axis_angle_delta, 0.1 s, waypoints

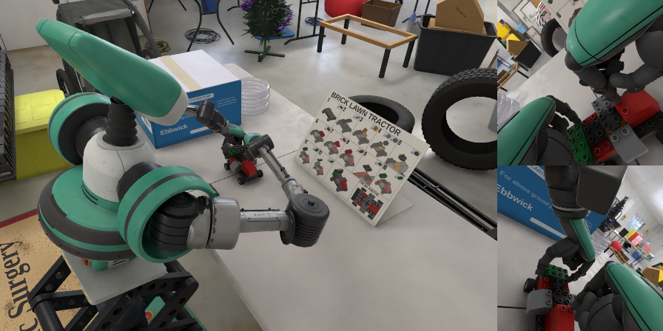R 560 102 831, 18 25 -95, 54 79 30, 0, tips 21 44 80, 17 47 124, 7 44 74, -10 40 66, -22 39 60. L 563 184 798, 0 0 -100, -99 14 0, 39, tips 15 -10 124, 15 -82 126, 6 -45 63, -10 -42 56, -22 -41 51. Base. Camera -144 -707 1629, 52 60 -62, 76 -65 1

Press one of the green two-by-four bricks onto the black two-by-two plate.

right position: 0.0 0.0 0.1; rotation: -0.95 0.20 -0.24 0.3; gripper: 0.0; thumb: 0.0 0.0 0.0; index: 0.0 0.1 0.0; middle: 0.0 0.0 0.0; ring: 0.1 0.0 0.1; little: 0.0 0.0 0.0
left position: 0.0 0.0 -0.2; rotation: -0.37 0.92 -0.15 0.3; gripper: 2.4; thumb: 0.1 -2.1 -0.3; index: 0.2 2.1 -0.3; middle: 0.0 0.0 0.0; ring: 0.1 0.1 0.0; little: 0.0 0.0 0.0
base: 0.0 0.0 0.0
